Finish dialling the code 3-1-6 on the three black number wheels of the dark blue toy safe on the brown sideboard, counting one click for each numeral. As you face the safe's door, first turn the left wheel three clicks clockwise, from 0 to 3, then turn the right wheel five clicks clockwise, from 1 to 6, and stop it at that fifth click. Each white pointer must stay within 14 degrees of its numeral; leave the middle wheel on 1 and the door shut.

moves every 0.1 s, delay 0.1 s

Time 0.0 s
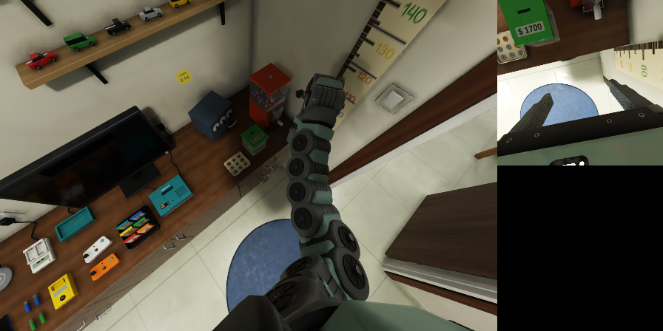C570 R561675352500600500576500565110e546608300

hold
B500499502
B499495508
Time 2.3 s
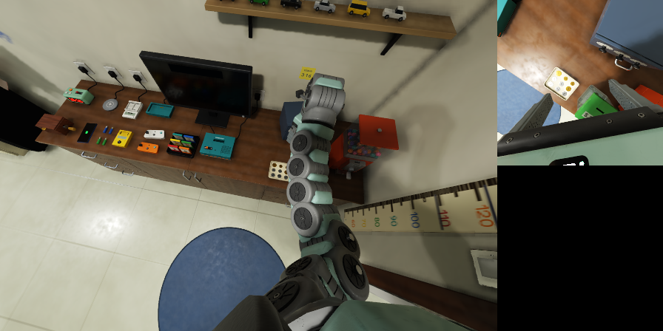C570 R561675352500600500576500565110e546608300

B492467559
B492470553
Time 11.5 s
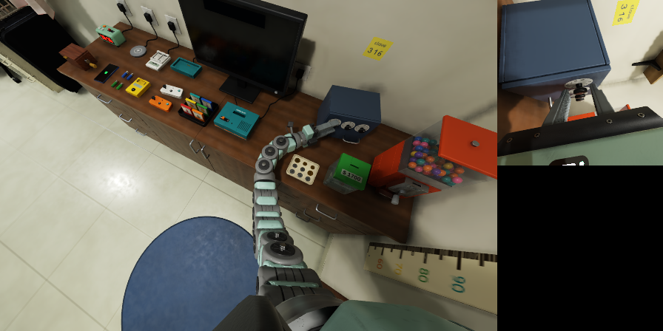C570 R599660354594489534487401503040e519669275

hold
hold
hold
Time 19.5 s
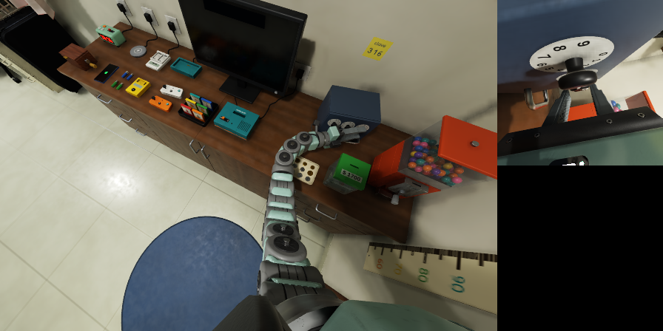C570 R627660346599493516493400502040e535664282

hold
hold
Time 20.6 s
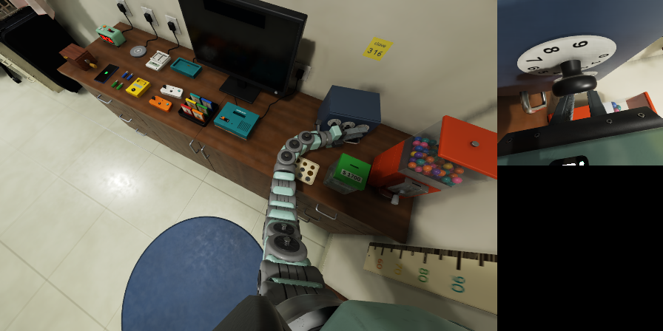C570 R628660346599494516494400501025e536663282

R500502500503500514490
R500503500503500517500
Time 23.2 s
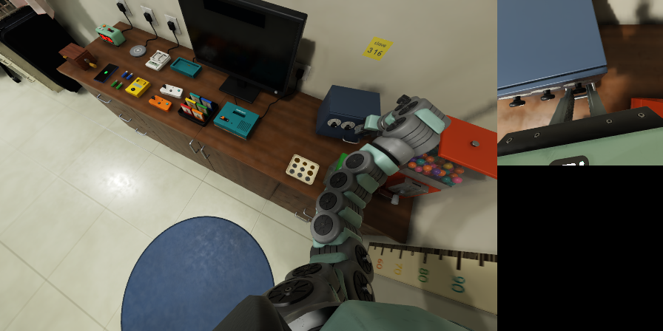C570 R626662347507593537597502477025e584611283

R500501500
R500501500500500500500
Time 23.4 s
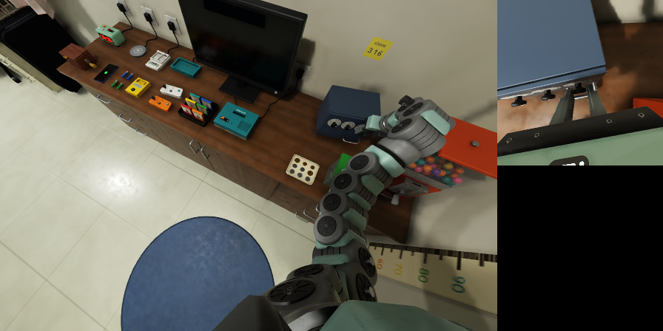C570 R626662347506592538597503477028e584611283

hold
R501500500500500499500
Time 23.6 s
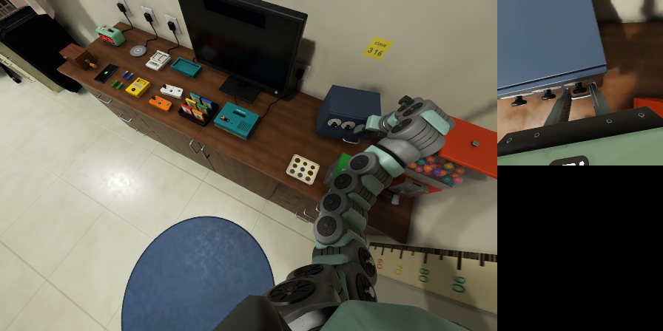C570 R626662347506593538597503477040e585611283

R501500500499500495500
R501500500498500491500
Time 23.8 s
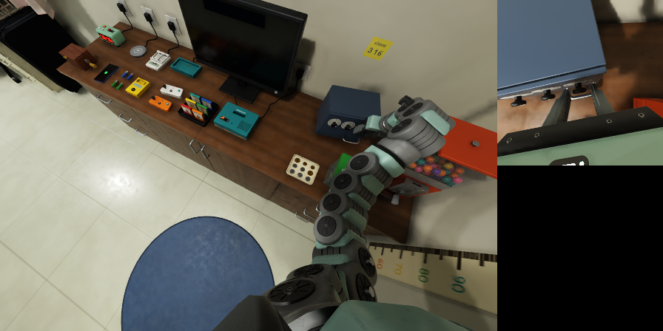C570 R626662347507592537597502477040e583612284

R500501501496500486500
R501500500495500482500
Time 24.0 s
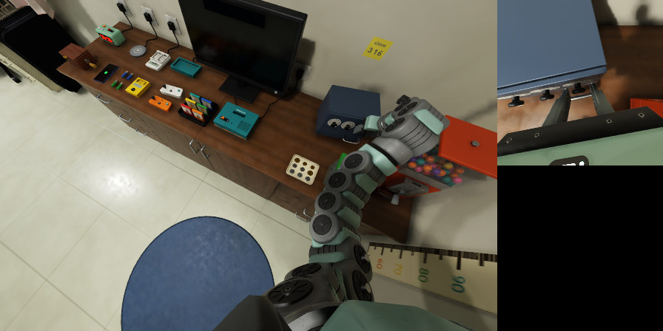C570 R626662347514592536597494478040e576613287

R501500500495500480500
R501501498495501480500
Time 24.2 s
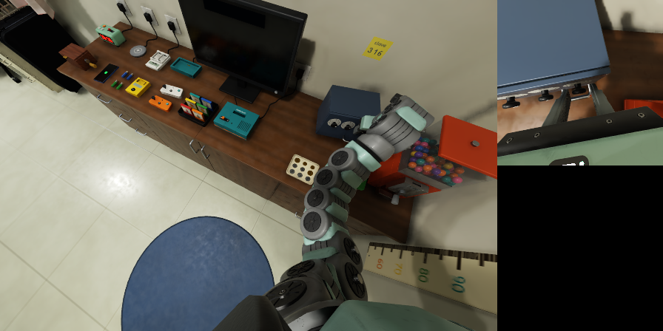C570 R627662347526591533596481478040e566616291

R502499498495501479500
R501499500495500479500
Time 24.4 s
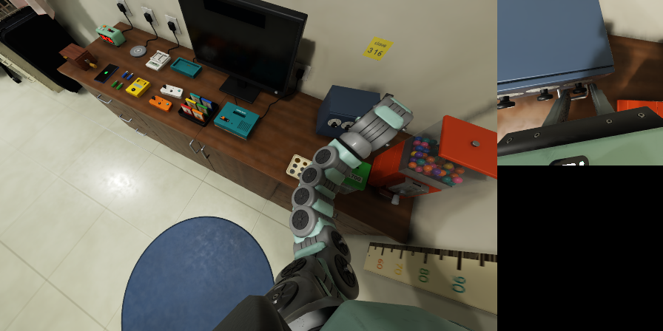C570 R627662346538587530592467479040e557620293

R500500499494500480500e460520505
R502499499495501480500
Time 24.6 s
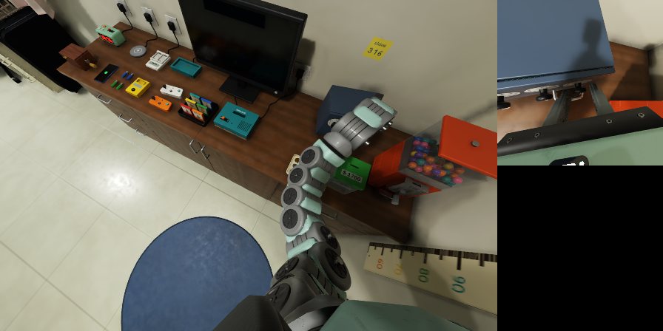C570 R627662346550582527586454480040e550625294

R502499501495501480500
R501500500495500479500
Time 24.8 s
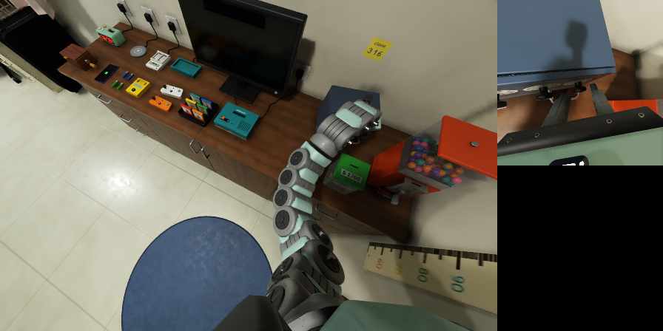C570 R628662346561575524579442482040e544630294

R501499500495500479500
R500499499496500480500
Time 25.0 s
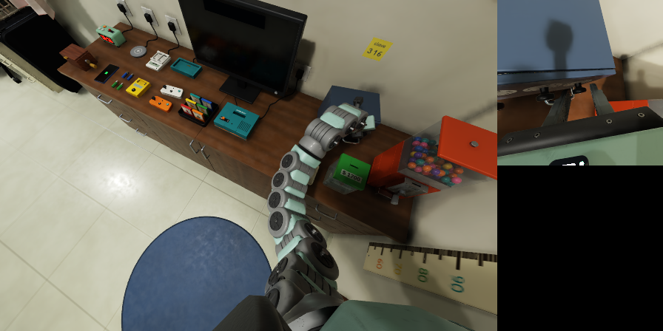C570 R628662346571566522570430484040e538636293

R501497501497500483500
R500499500497500487500
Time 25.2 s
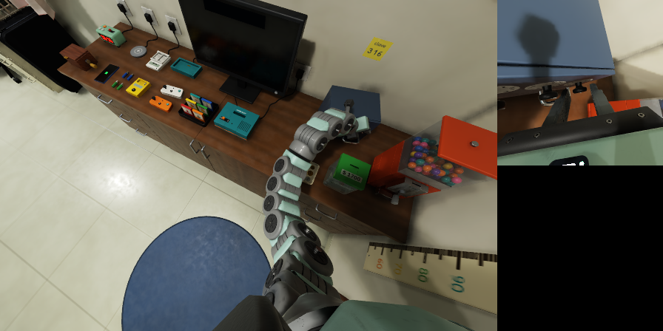C570 R628662346580557520560421486040e535641292

R501499500498500492500
R500500500
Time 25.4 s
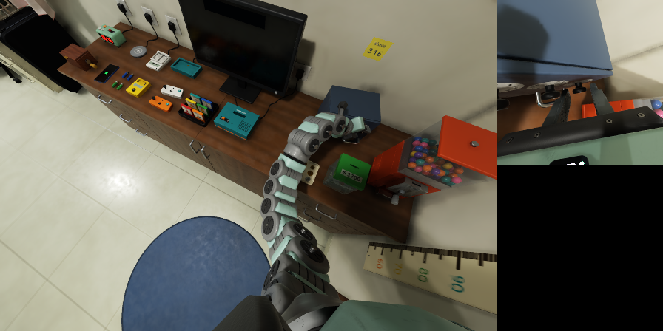C570 R628661346584550519553416488040e534643291

hold
R500501500500500500478
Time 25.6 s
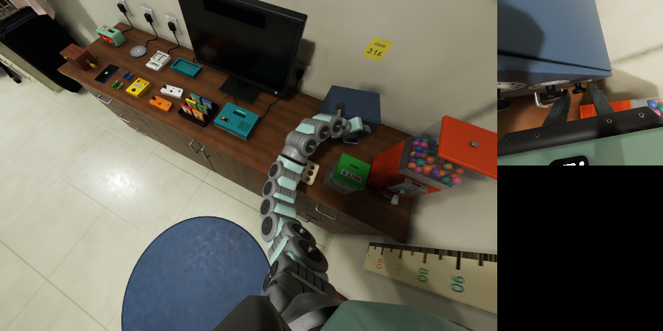C570 R628661346585549519552415488040e534643291

hold
hold
